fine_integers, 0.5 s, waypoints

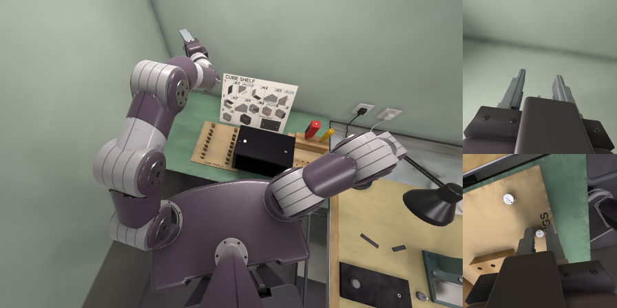R 139 -493 833, 0 -1 -100, -85 52 -1, 22. L 690 40 1341, 96 28 2, 1 5 -100, 48. Base. Camera 1 -14 1757, 41 -7 -91, -18 -98 0
13852,-49283,83300,15359,-27376,116,2250,68979,4008,134087,-12887,10097,-9723,4835,0,0,0

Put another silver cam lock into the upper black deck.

13867,-49391,83768,15358,-27373,84,50,68953,3995,134095,-12886,10082,-9737,4836,7,-5,1
